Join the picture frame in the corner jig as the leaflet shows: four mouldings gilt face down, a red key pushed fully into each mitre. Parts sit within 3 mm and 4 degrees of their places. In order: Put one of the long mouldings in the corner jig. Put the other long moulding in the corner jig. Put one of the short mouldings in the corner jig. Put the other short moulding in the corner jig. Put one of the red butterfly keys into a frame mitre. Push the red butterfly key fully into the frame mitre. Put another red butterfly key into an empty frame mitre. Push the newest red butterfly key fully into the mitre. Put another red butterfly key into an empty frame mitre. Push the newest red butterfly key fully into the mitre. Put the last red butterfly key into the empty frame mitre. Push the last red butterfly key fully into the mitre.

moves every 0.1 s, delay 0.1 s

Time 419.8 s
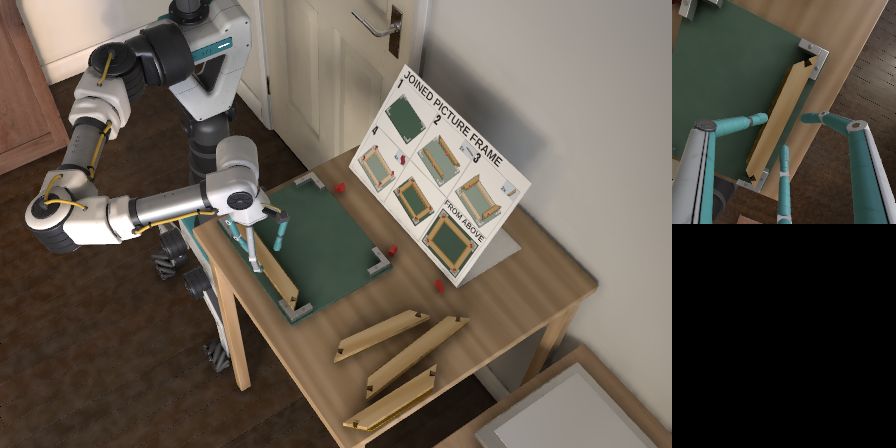C554 R463846482512599491409508458057t500465699i530518699m470518699e369793468

R513497457491541480500
R514499454494542481500
R515499453499541483500
R517499451504541487500
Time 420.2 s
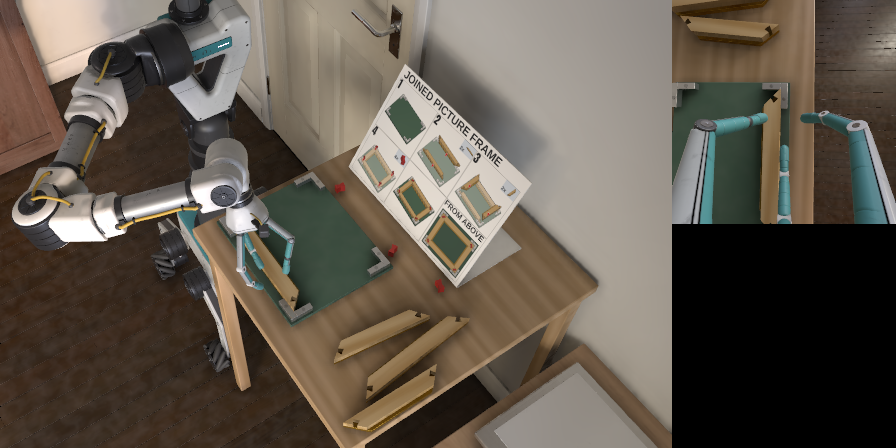C554 R467845468524594476403523495057t500465699i530518699m470518699e365793469

R518498451510541491500
R519498450515542495500
R519498450518542500500
R518498453520539504500
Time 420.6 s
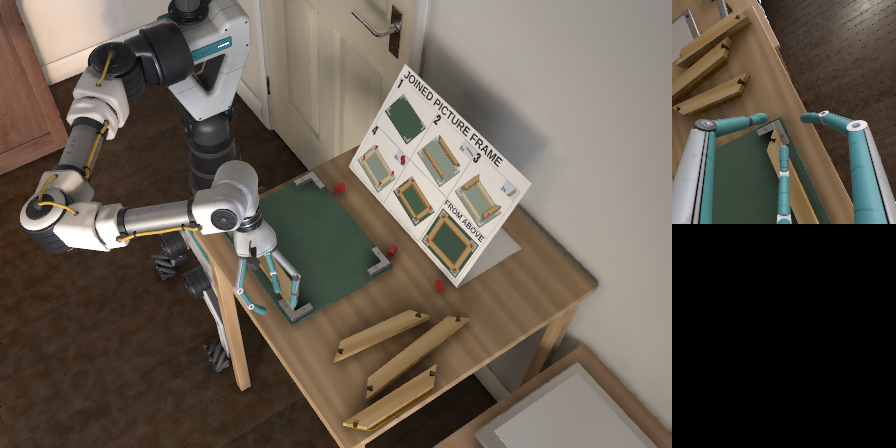C554 R474845450521595475418531547057t500465699i530518699m470518699e374795468

R517497458520535508500
R513498468518527509500
R509498479515518510500
R504498489511510507500
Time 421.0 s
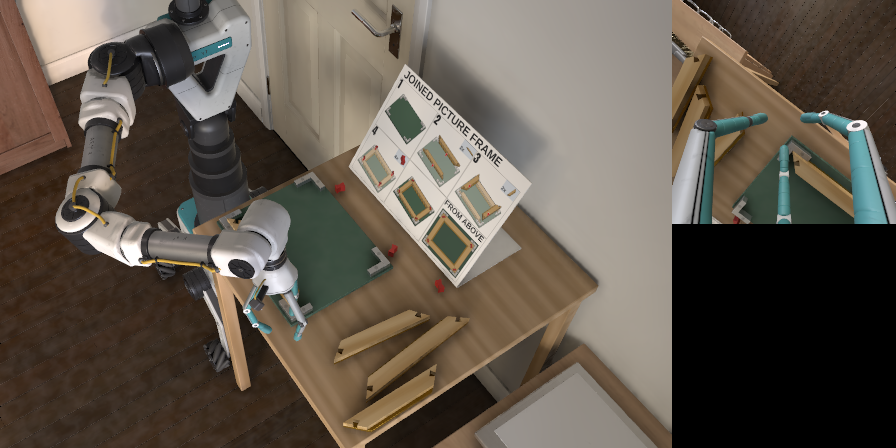C554 R478845437506600492440510579057t500465699i530518699m470518699e392792468

R502498496506504505500
hold
hold
R500499501500500500500
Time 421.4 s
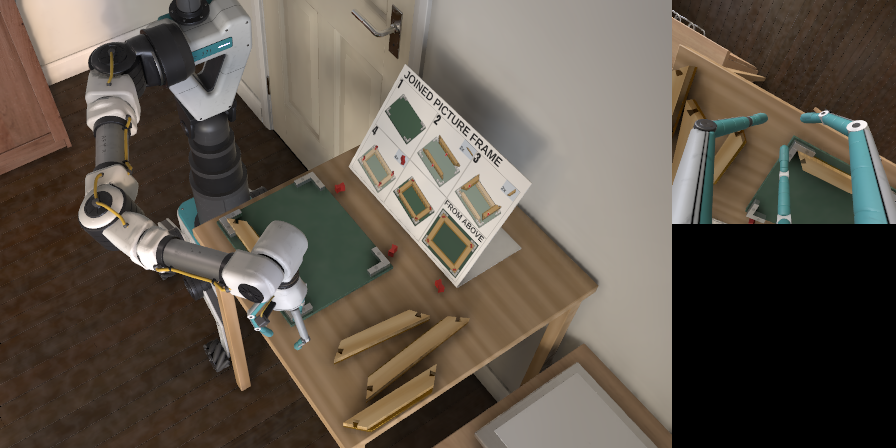C554 R478845435500600500444500583057t500465699i530518699m470518699e397791468

hold
hold
hold
B500502500
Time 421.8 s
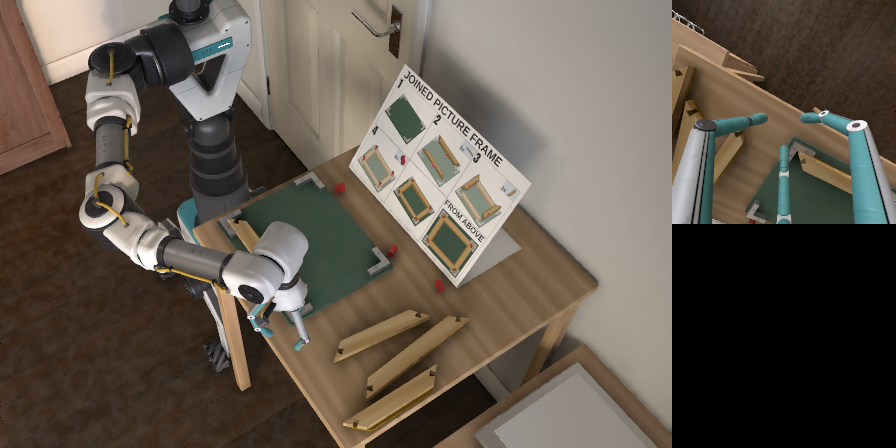C554 R478845435500600500444500583057t500465699i530518699m470518699e397791468

B500512500
B500528500
B500543500
B500551500
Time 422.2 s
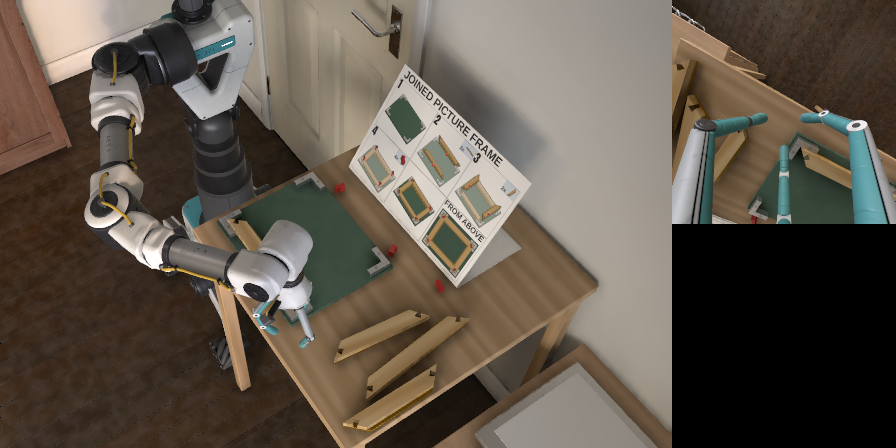C554 R483845438501600500445500583057t500465699i530518699m470518699e402791471

B500551500
B500543501
B500527501
B502509501
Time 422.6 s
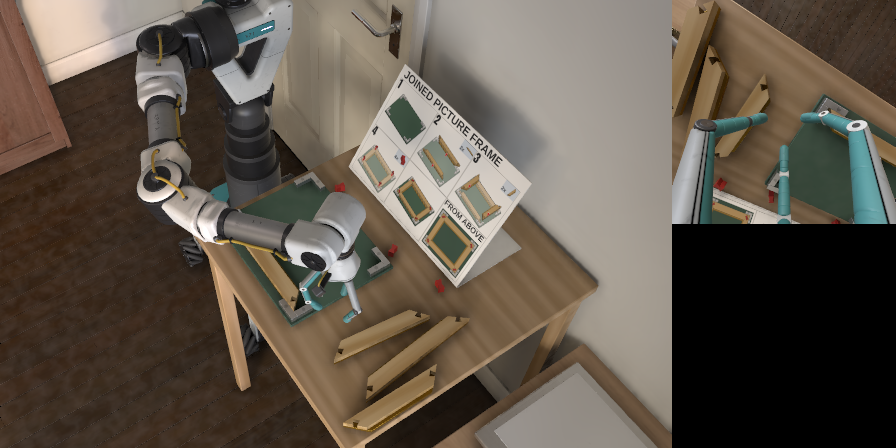C554 R506844452499600499444500583057t500465699i530518699m470518699e423791484

B510500504
B525501511
B539506518
B549511522
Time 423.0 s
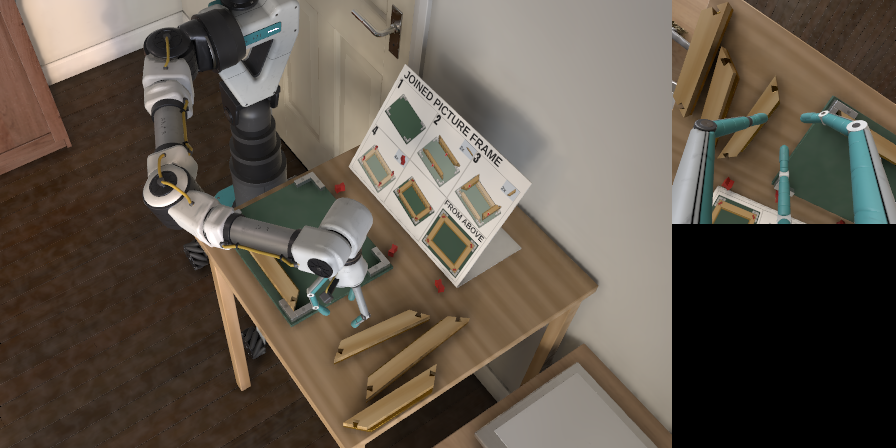C554 R512845444501600500442500581057t500465699i530518699m470518699e431791475

B552513523
B549512521
B539508517
B524504511
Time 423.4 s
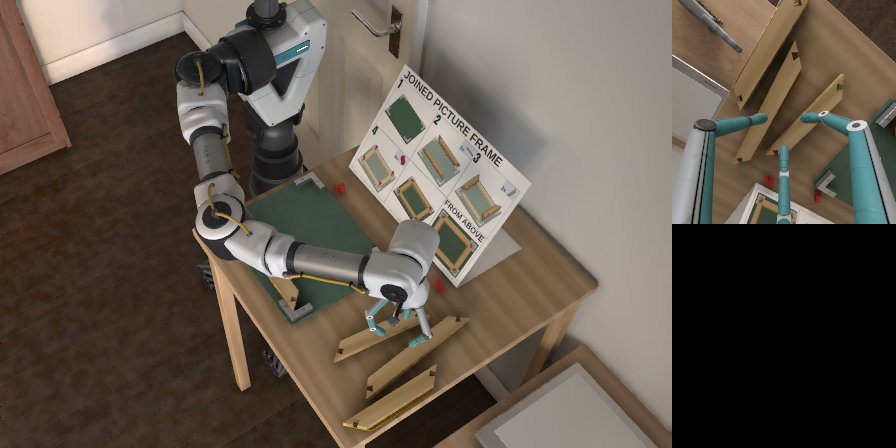C554 R540845436500600500437500577057t500465699i530518699m470518699e456791461

hold
hold
hold
hold
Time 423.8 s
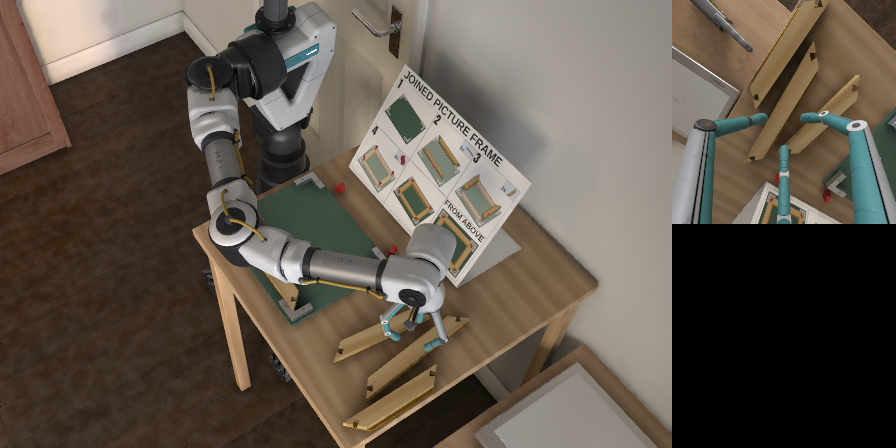C554 R541844434500600500436500577057t500465699i530518699m470518699e457791459

hold
R502498503
hold
hold
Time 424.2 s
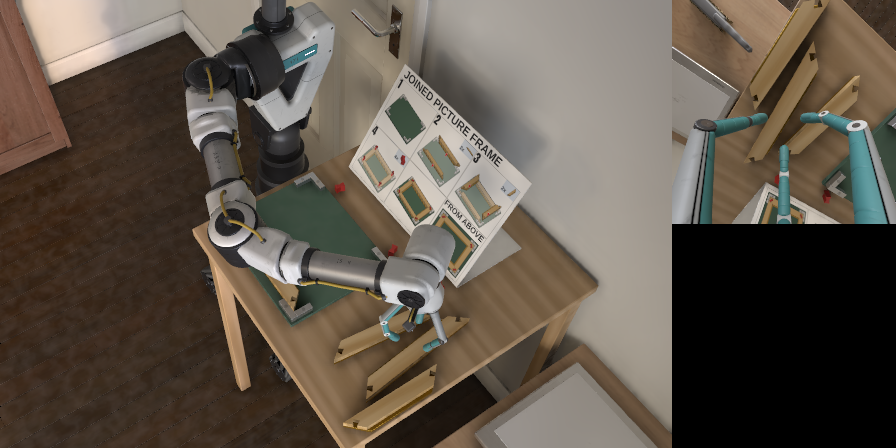C554 R542845434500600500436500577057t500465699i530518699m470518699e458791459

hold
hold
R500502501
R500506501
R500515500
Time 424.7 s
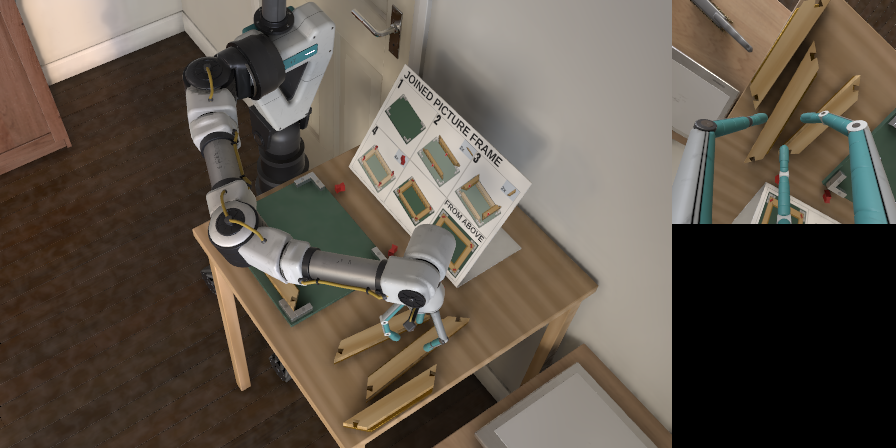C554 R542846434500600500436500577057t500465699i530518699m470518699e458792459

R500520501
R500520501
R500515501
R500508501
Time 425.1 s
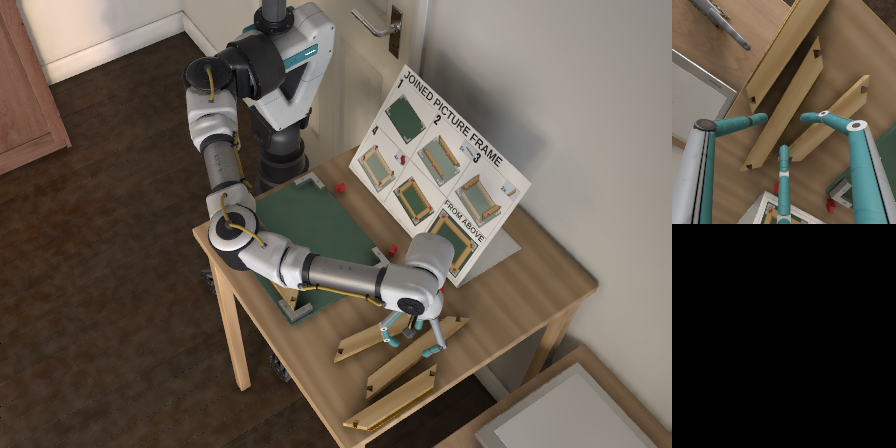C554 R542852434500600500436500577057t500465699i530518699m470518699e457795459

hold
hold
hold
R500499502
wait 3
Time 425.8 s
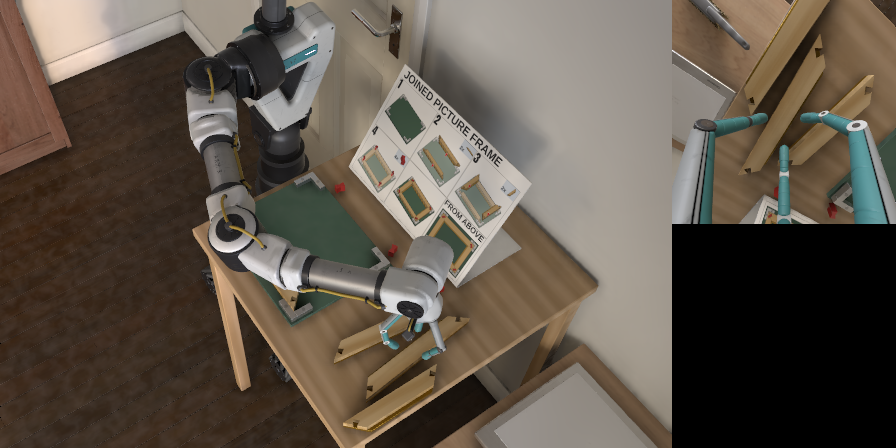C554 R542853434500600500436500577057t500465699i530518699m470518699e457795459

R500501502
R500505502
R500513502
R500518501
R499518501
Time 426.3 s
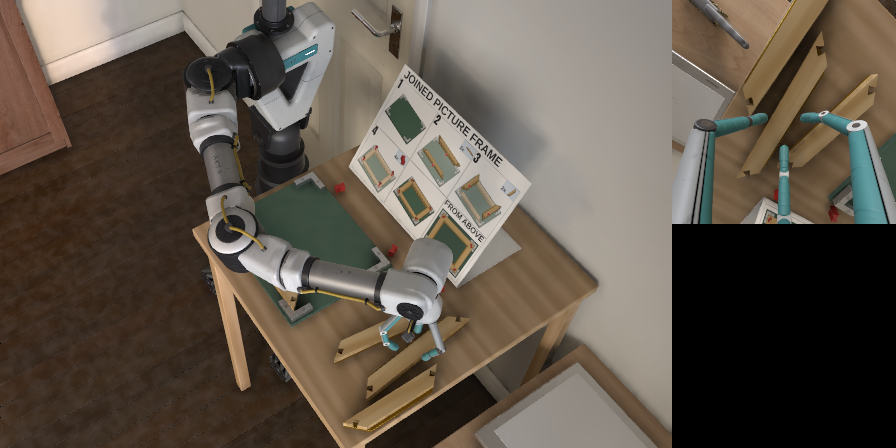C554 R542856434500600500436500577057t500465699i530518699m470518699e457796459

R500514501t500502500i498498500m502499500
R500508502500500500500t500508500i493495500m507496500
R500505502t500511500i490494500m510494500
Rt500501500i498499500m501499500
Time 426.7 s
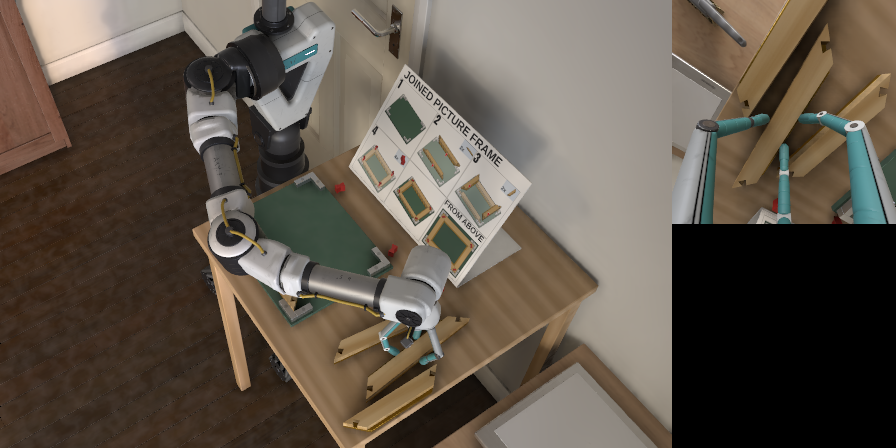C554 R542861434500600500436500577044t500471699i524514699m476515699e456799459

Rt500504498i494496498m505497498
Rt500511497i488491496m511492496
Rt500516496i482489494m518488494
Ri486489495m514490496
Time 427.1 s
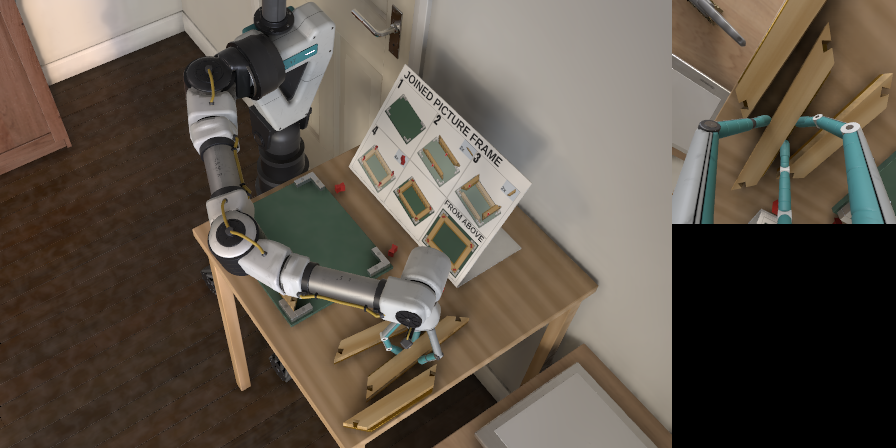C554 R542861434500600500436500577036t500472699i518513698m481513697e456799459

Rt500519496i489488496m511488497
R500497501t500518496i489489496m511489496
R500494501m510489496
R500485502
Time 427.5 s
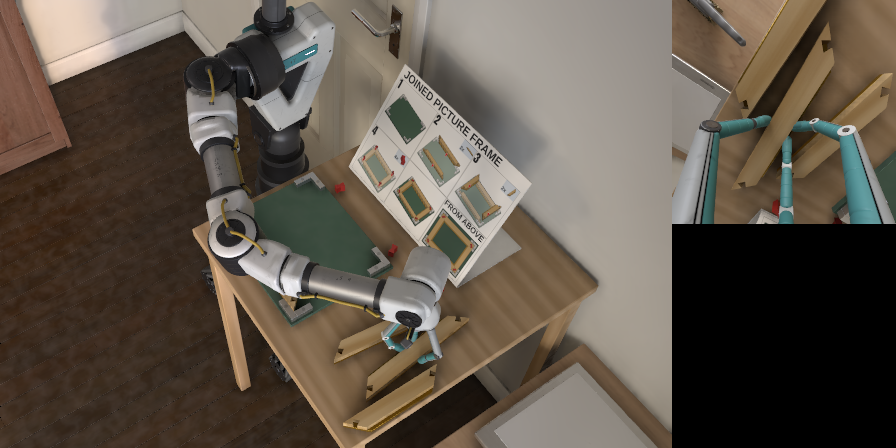C554 R542861434500600500436500577027t500472699i510513696m490513697e456799459

R500472502i494488496m507488496
R498463507500497500500
R494459515500493500500
R487465529500486500500i496488497m506488497
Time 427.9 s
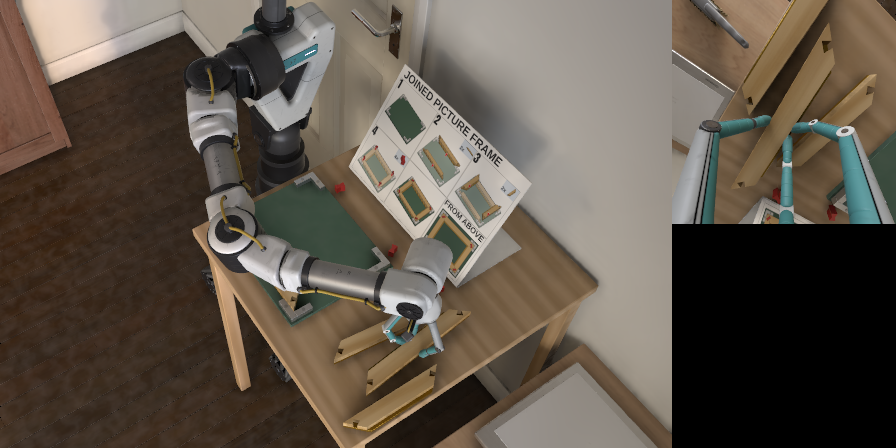C554 R541853435500600500435500576027t500472699i509512696m490512696e457796459

R479476543499478499500e472491494
R473486556499471499500e463494494
R469494565499467499500i496487497m505487497e460498495
R467497569499465499500
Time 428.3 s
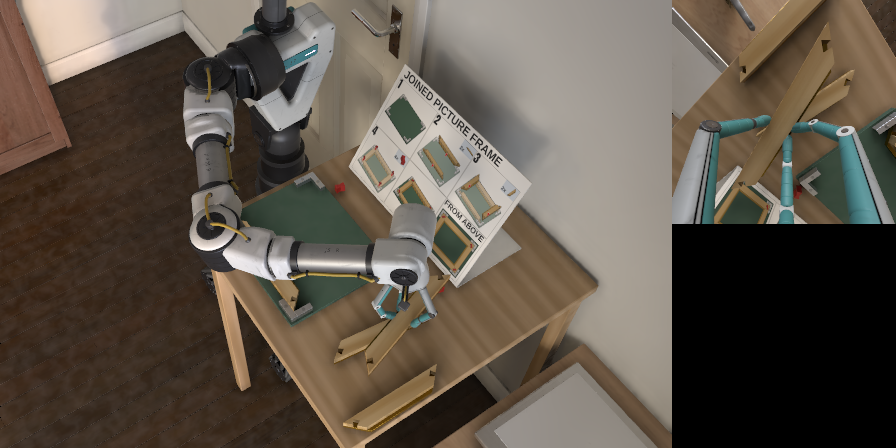C554 R533845451501600499416502554027t500472699i510512696m490512697e446792457

R467499571499464499500i493489496m507490496
R466499572499463500500
R466499572499463500500
R466499572499463500500
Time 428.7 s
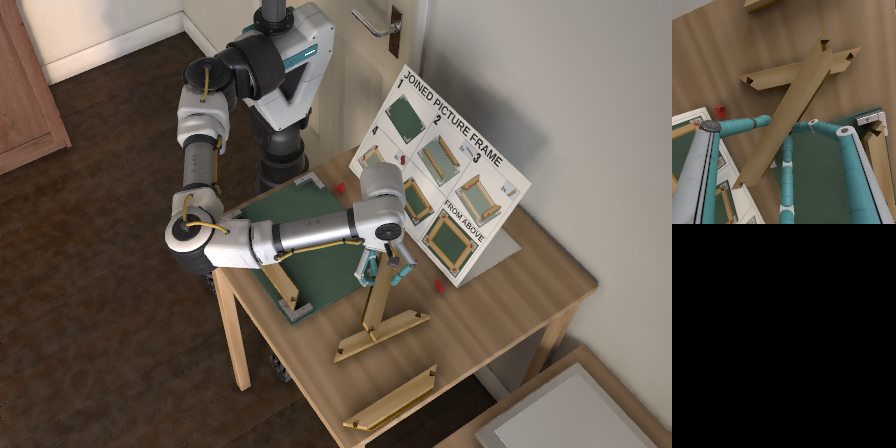C554 R522845473504600497401504516026t500472699i510512696m491512696e436793456

R467499571499463500500
R467499571498463500500
R467498571498463500500e495492500
R468499567498465501500e497485499
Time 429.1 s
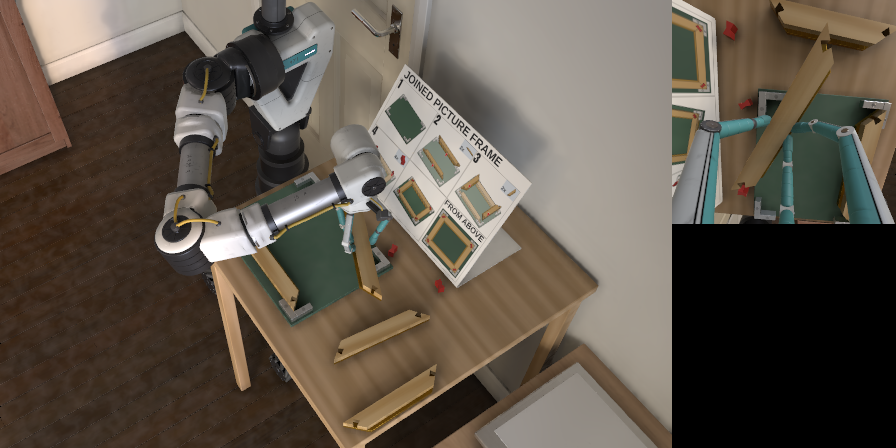C554 R512845496506600496404505474026t500472699i509512696m491512696e433794456

R471501560498469501500e503485500
R478507547499476501500
R485514532500484501500
R492517518500491500500
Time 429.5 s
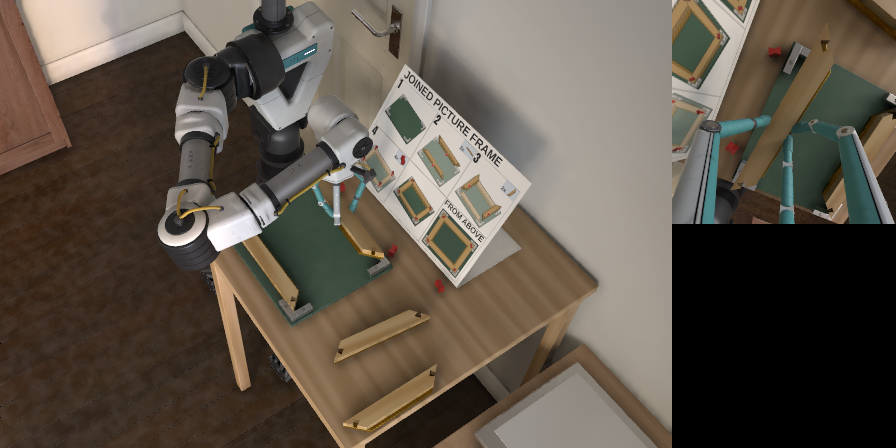C554 R503847512506600496416503447026t500472699i509512696m491512696e436790456

R496515509
R499510504
hold
hold
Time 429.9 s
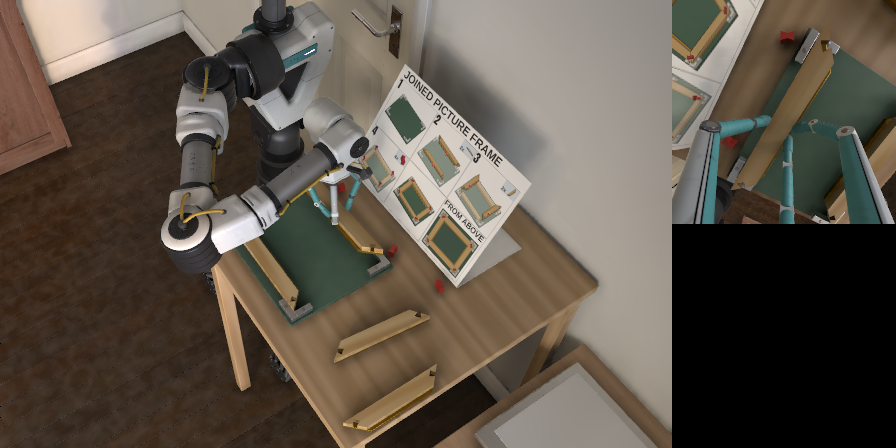C554 R502851514507600496418503444026t500472699i509512696m491512696e436793456

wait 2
R500501501501500500500
R499504501
R498508501
R498510501501500500500
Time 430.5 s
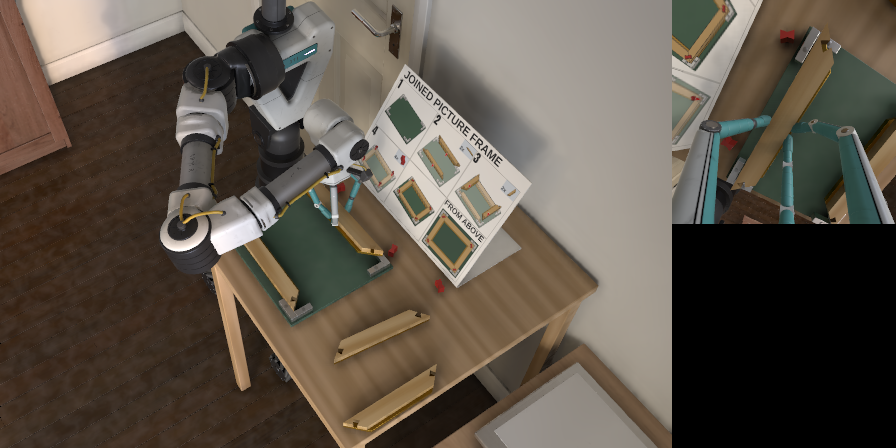C554 R502853514507600497417504444026t500472699i509512696m491512696e434794456

R499509502
R499506502
R499503503
R499501504
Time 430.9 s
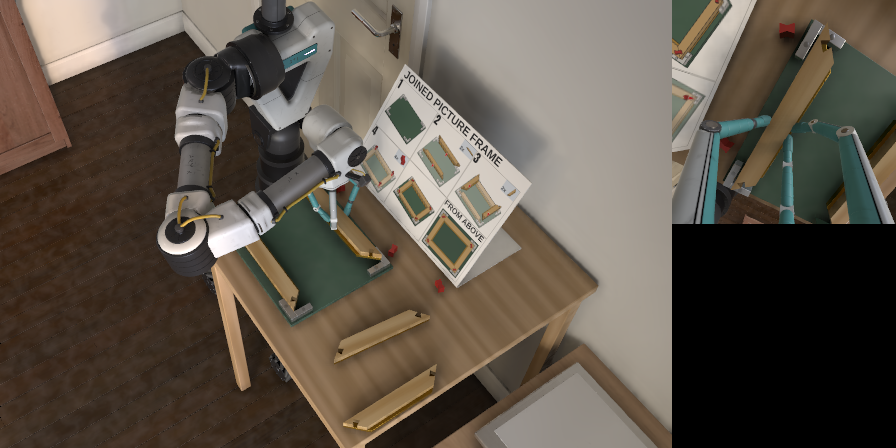C554 R502856514507600498417504444026t500472699i509512696m491512696e433796456

R499502503501501501500
R500504502503500502500
R501506501504500502500
R502507500504500502500
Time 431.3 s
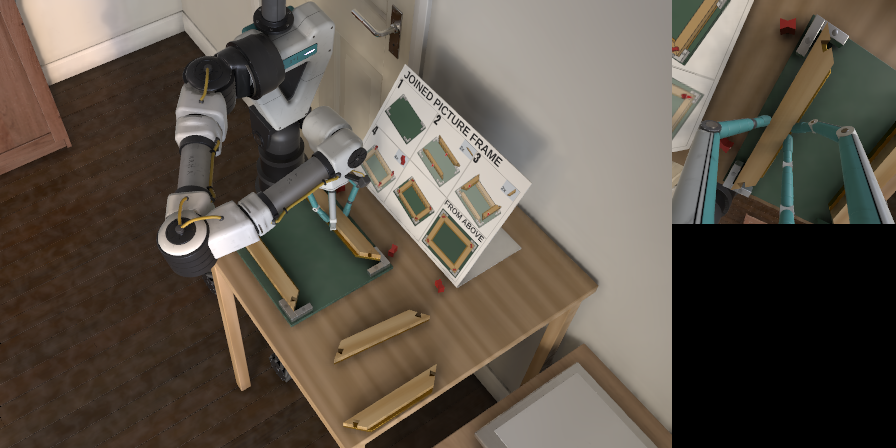C554 R501857515505600500417504444026t500472699i509512696m491512696e433797456

R503505501
R504503502
hold
R502501502
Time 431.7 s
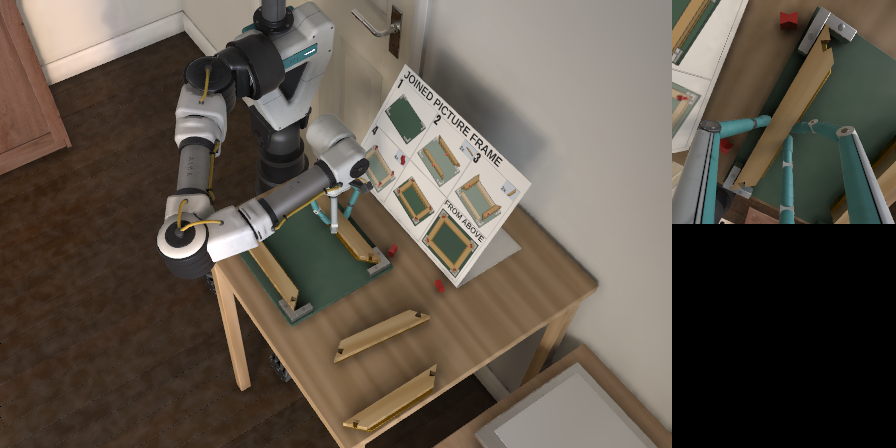C554 R502859515504600503417505444026t500472699i509512696m491512696e433798457

hold
hold
R501500501500500501500t500513497i495492498m504492498
R501499501t500505499i498497499m501497499
Rt500499500i501500500m499500500
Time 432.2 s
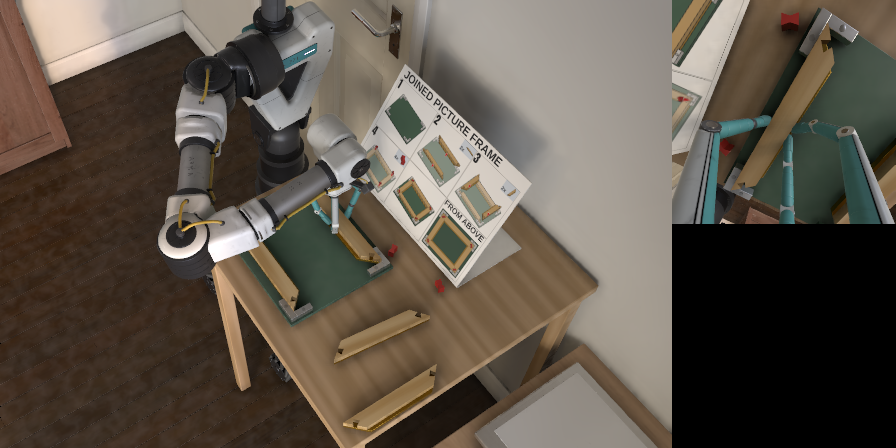C554 R502859515504600503417505444026t500472699i509513696m491513696e433799457

Rt500499500i502500500m499500500
Rt500498500i502500500m498500500
Rt500498500i503501500m498501500
Rt500494500i509503501m491503501
R500498502t500492500i519505502m481505502
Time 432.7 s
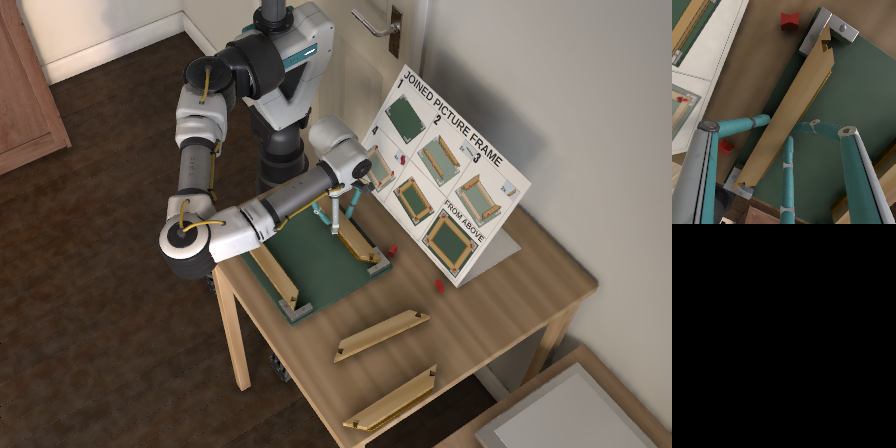C554 R502859515503600503417504444033t500469699i512515696m489515696e434799457

Rt500495501i517504503m483503503
Rt500500501i515503503m485503503
R500498501t500503500i510501502m490501502
R500496501i509501502m492501502
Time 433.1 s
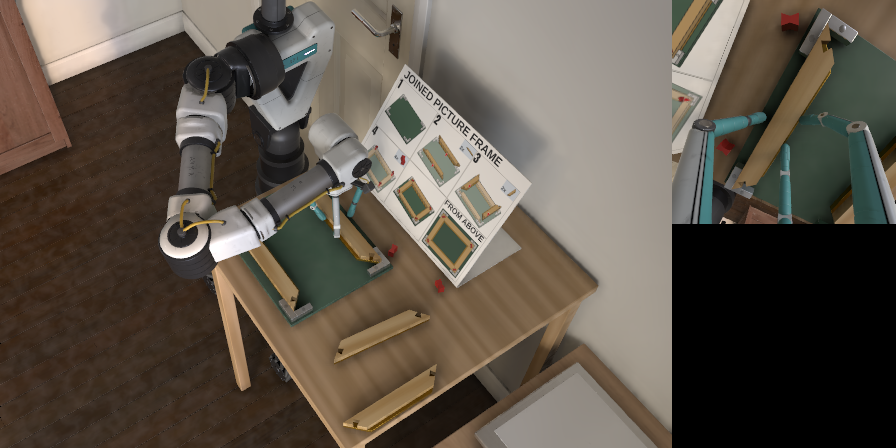C554 R502858515503600503417504444057t500463700i529518699m471518699e434798457

R500487501500500499500m494501501
R500475501499501498500i502500500m498501500
R501467496497505494500i496499499m503500499
R503464489494510490500i495499499m505499499
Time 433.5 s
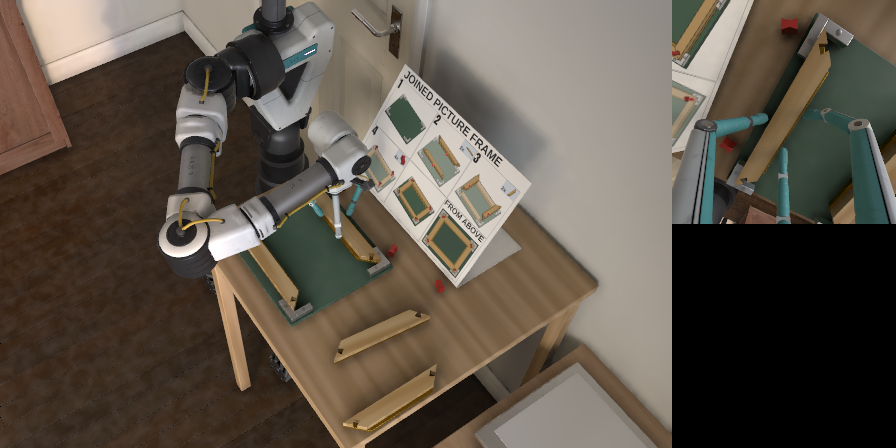C554 R502854515505600502417505445064t500465699i536518700m464519700e433795456

R505471478491519484500
R508480466490527479500i498500500
R511491456490534475500e449495508
R513496450490538473500i499500500
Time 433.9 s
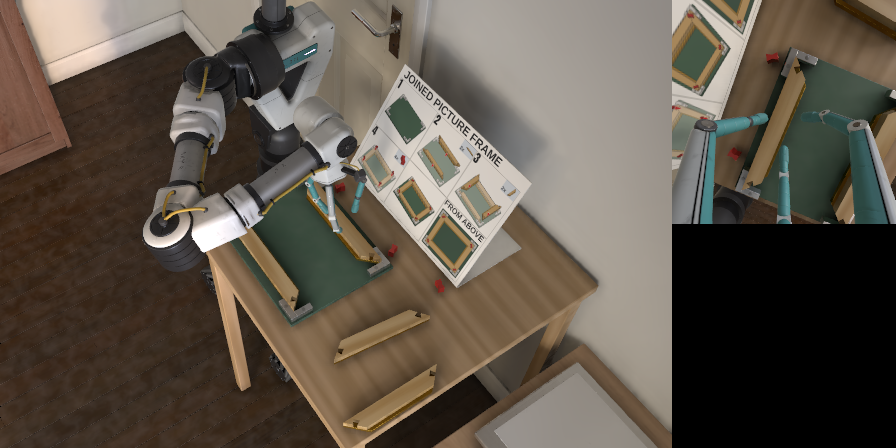C554 R505846508519598492410514459059t500465699i532518699m469518699e426791457

R515499447493539474500
R516500446496539475500
R517500445501538479500
R518500444506538484500
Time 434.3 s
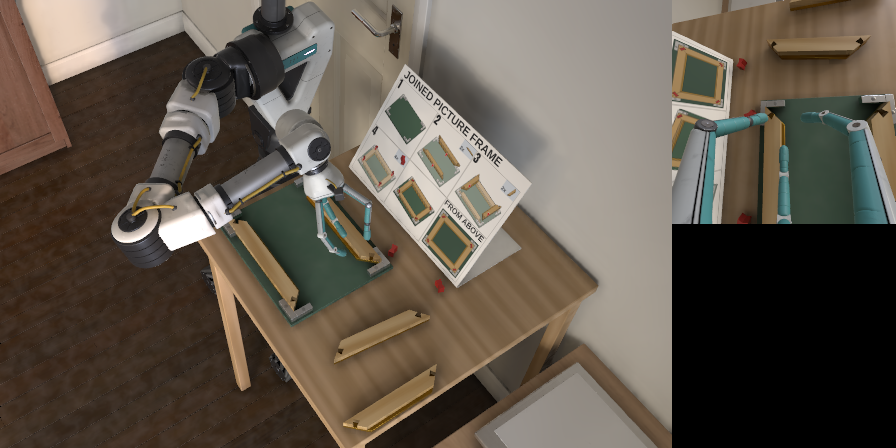C554 R512845487539587470409542502058t500465699i531518699m469518699e411793459

R520499443512538490500
R521498441518538496500e512503497
R522497440523538502500
R522497439526538506500
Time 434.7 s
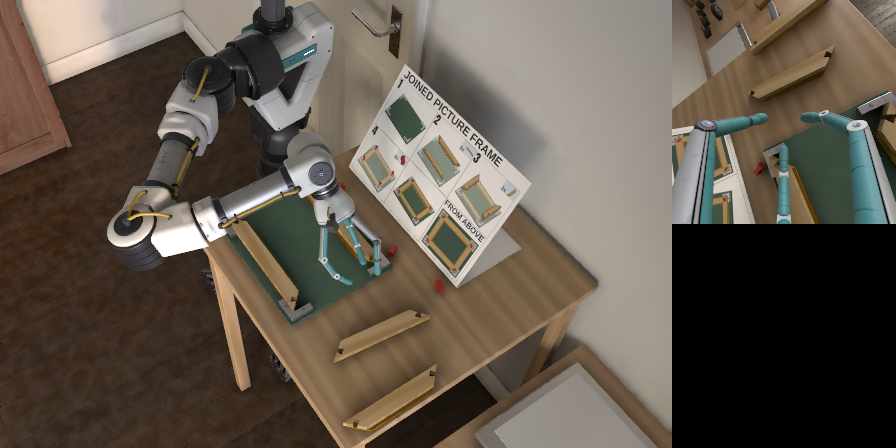C554 R518845467534588466424547546058t500465699i531518699m469518699e414795459

R522500444527536510500
R519506451526532513500
R515513463523525514500
R510519476518516514500
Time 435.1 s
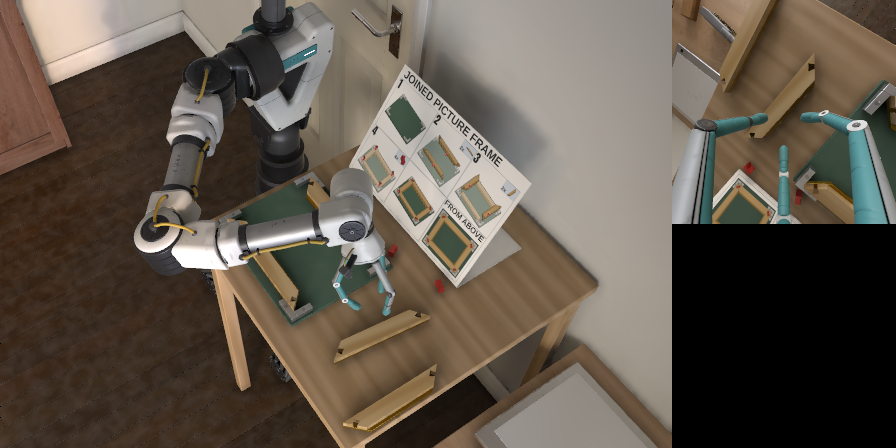C554 R523846450513598486446519582058t500465699i531518699m469518699e430795456

R505519488513509511500
R502515496
R501509499503501503500
hold
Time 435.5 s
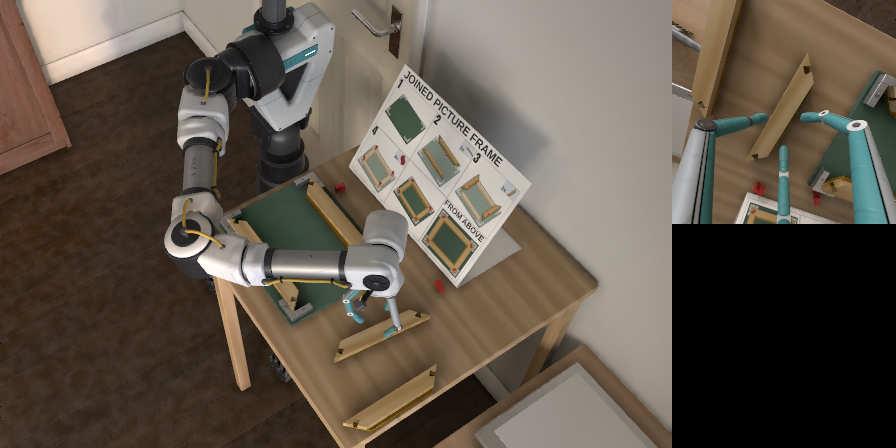C554 R525852446500600500455500589058t500465699i531518699m469518699e438797456

hold
hold
hold
R500501501
R499505501
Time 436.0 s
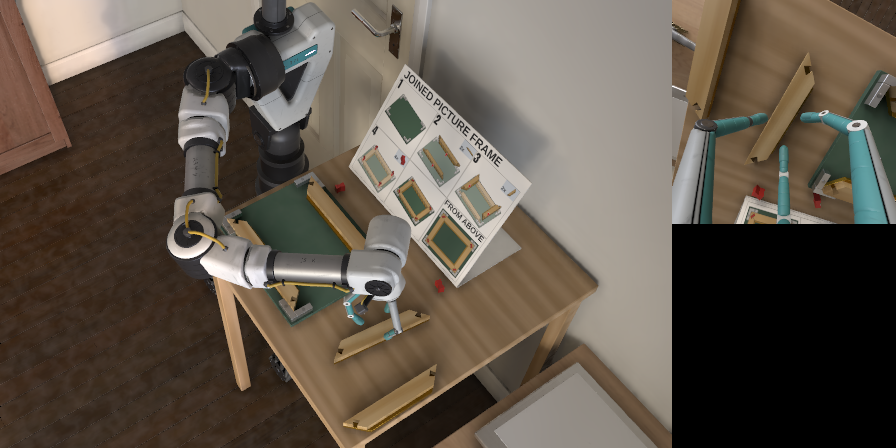C554 R525853446500600500454500589058t500465699i531518699m469518699e438797456

R499512500
R499517500500499500500
R499517501
R500513501t500502500i498499500m502499500
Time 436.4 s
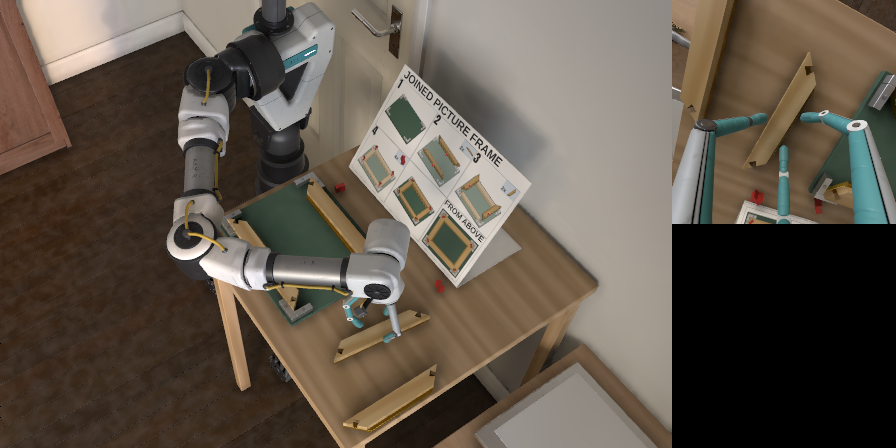C554 R524858446500600500454500589058t500465699i531518699m469518699e437800457

R500508502t500508500i493496500m507496500
R500505502t500512500i490494500m510494500
Rt500505500i495497500m505497500
Rt500503499i495497499m504497499
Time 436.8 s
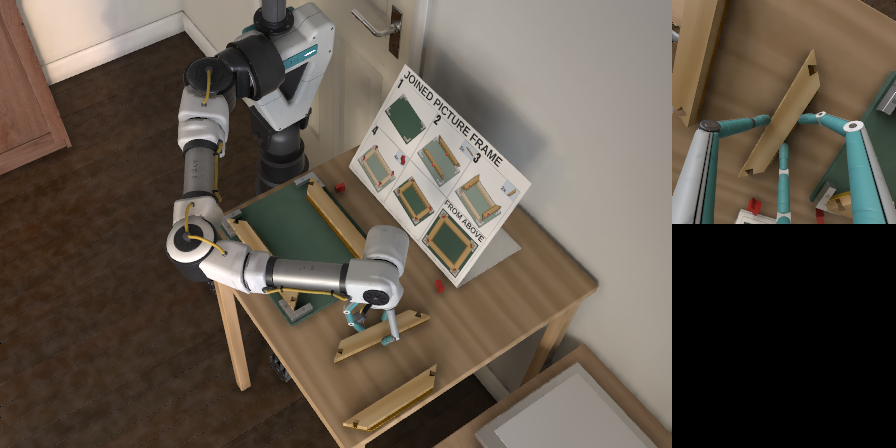C554 R524861446500600500454500589044t500472700i524515700m476515699e437801457

Rt500510497i489492496m511493496
Rt500516495i482488494m517489494
Rt500516495i485489495m514489495
Rt500520495i489487496m510487497
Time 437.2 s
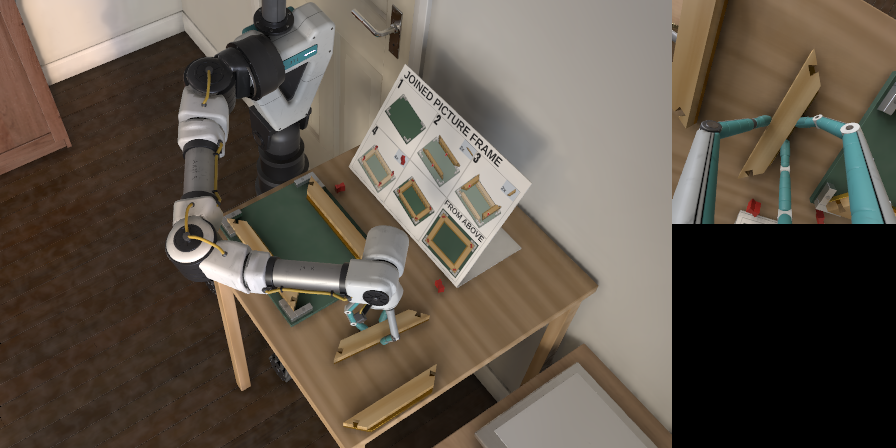C554 R524861446500600500454500589033t500473699i515513697m485513697e437801457

R500497501t500519495i494486497m506487497
R500494501t500518496i495485497m505486497
R500485502i496485497m505485497
R500472502
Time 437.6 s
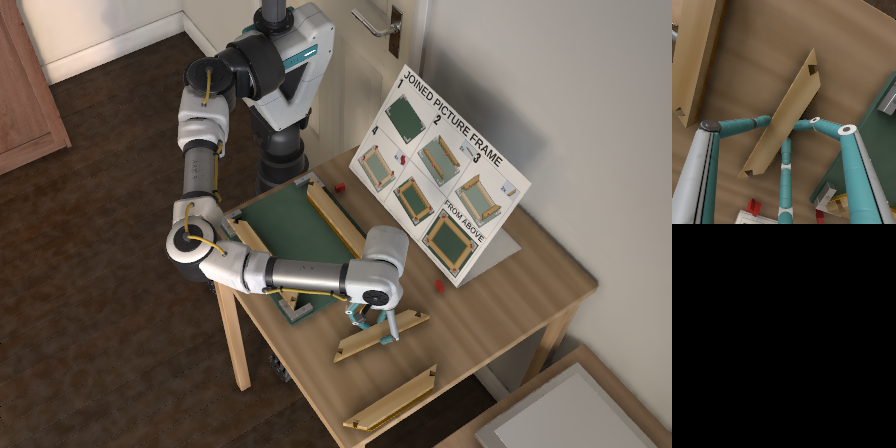C554 R524860446500600500454500589031t500472699i514512697m485512697e437800457

R497463507i497485497m504485497
R491460514500499499500i488490495m512490495
R482466525500498499500e479481499
R471476538500496498500e466482501
